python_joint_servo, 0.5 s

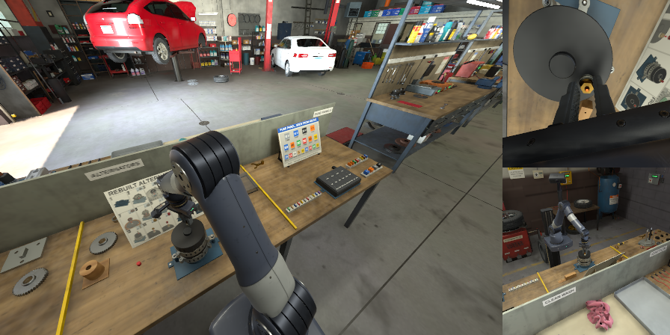R joints -18 39 85 0 56 72, 506 140 201, 0 -1 -100, 81 59 -1, 21. Torso joints 584. Base. Camera 16 111 821, 67 -39 -63, -50 -87 0
arm.servo_j([-0.308, 0.683, 1.489, -0.008, 0.971, 1.254])
arm.gripper.move(0.021)
torso.move(0.584)
base.move(0.000, 0.000, 0.000)

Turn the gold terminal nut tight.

arm.servo_j([-0.286, 0.702, 1.460, -0.008, 0.981, 1.229])
